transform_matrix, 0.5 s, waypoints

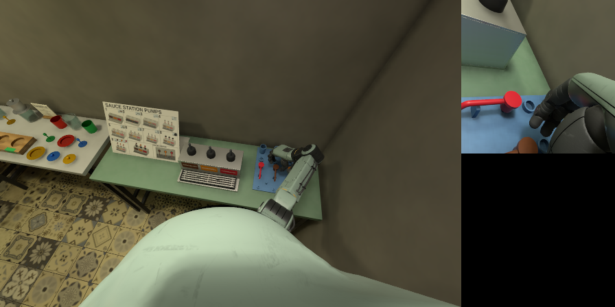R 579 -329 71, 0 0 -100, 89 45 0, 45, tips 19 24 148, 31 88 150, 8 89 150, -13 49 80. Base. Head -8 56. Camera 100 -10 945, 55 -8 -83, -14 -99 0
matrix: -0.449 0.893 0.003 0.579 0.893 0.449 -0.005 -0.329 -0.006 0.000 -1.000 0.071; gripper: 0.045; thumb: 0.019 0.024 0.148; index: 0.031 0.088 0.150; middle: 0.008 0.089 0.150; ring: -0.013 0.049 0.080
base: 0.000 0.000 0.000
head: -0.141 0.977

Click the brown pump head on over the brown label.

matrix: -0.450 0.893 0.003 0.578 0.893 0.450 -0.004 -0.328 -0.005 0.001 -1.000 0.055; thumb: 0.019 0.026 0.148; index: 0.030 0.088 0.150; middle: 0.008 0.087 0.150
